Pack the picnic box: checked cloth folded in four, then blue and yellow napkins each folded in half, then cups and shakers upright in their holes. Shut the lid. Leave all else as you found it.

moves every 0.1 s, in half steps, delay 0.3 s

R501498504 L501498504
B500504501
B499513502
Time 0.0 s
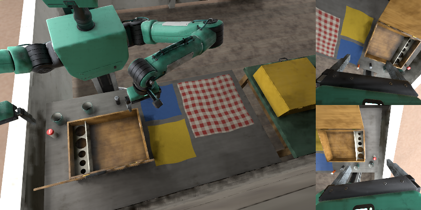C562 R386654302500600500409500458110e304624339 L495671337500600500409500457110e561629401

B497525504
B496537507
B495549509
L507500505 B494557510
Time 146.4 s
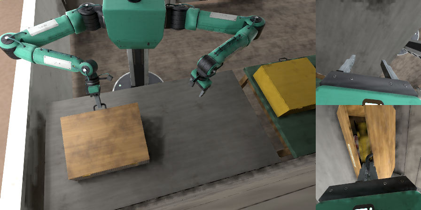C562 R434727360516579440521438424009e335673414 L566715385500600500444500583080e633658450

R495524503
R496510501
R496500501
hold
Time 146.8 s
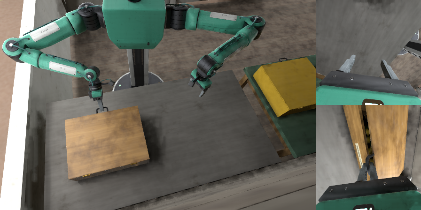C562 R433742362516578440521438425009e335680414 L566715385500600500444500583080e633657450

hold
R496504501
R496508501
R496510501
R496510501
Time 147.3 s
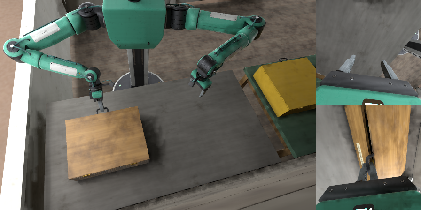C562 R433743362516578440521438425009e335680414 L566715385500600500444500583080e633657450

R496512499
R496512499
R496510499
R496510499
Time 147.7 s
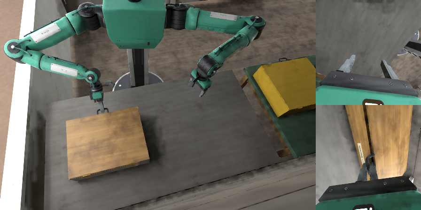C562 R433746363516578440521438425009e335681414 L566715385500600500444500583080e633657450

R496510499
R496512499
R498498502500500500500
hold
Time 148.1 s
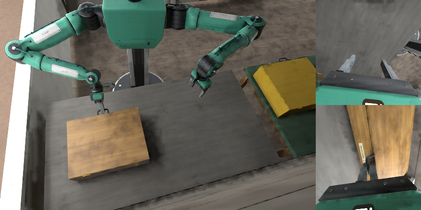C562 R433748363516578440521438425009e335683414 L566715385500600500444500583080e633657450

hold
hold
hold
hold
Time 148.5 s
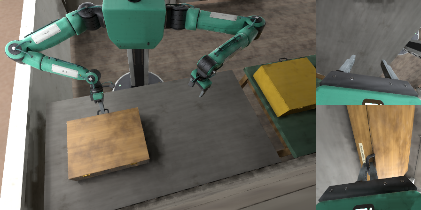C562 R433748363517578440522438425009e335683414 L566715385500600500444500583080e633657450

R498498500502502498513
R496500499
R496498499500502500500
hold
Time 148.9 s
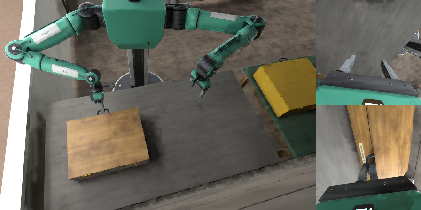C562 R433748363517578440522438425009e335683414 L566715385500600500444500583080e633657450

R500496502
R494478513
R485454524500500500540
R465432514500500500540
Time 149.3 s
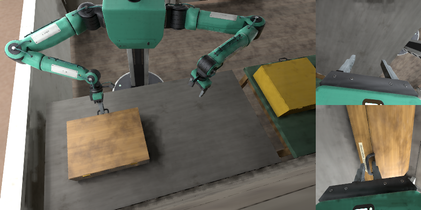C562 R432748362516579440521438424022e335683415 L566715385500600500444500583080e633657450

R446422494500500500540
R435418480500500500527
R433420478
R445432480
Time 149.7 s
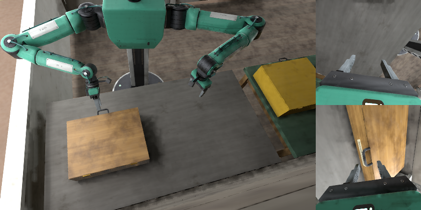C562 R427737365516579440521438424064e331679420 L566715385500600500444500583080e633657450

R460452485
R477472492
hold
hold
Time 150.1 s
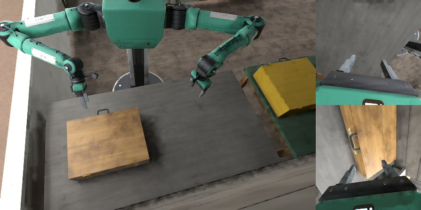C562 R415723361516579440521438424080e323672434 L566715385500600500444500583080e633657450

hold
R500498502
hold
hold
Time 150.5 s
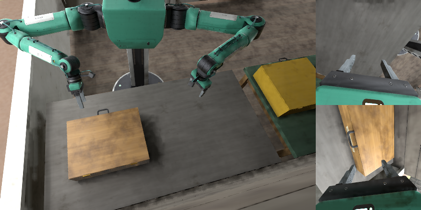C562 R413720359516579440521438424080e322671437 L566715385500600500444500583080e633657450

hold
hold
hold
hold
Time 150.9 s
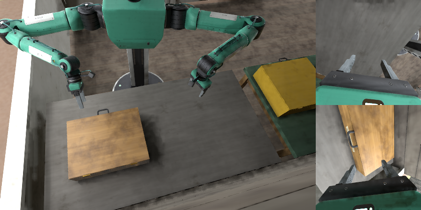C562 R412719360516579440521438424080e322671437 L566715385500600500444500583080e633657450

hold
hold
hold
hold
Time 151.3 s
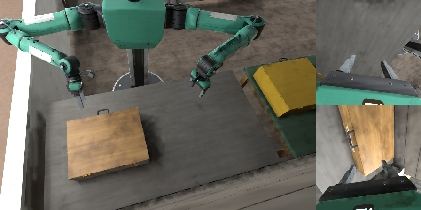C562 R412719359516579440521438424080e322671437 L566715385500600500444500583080e633657450

done
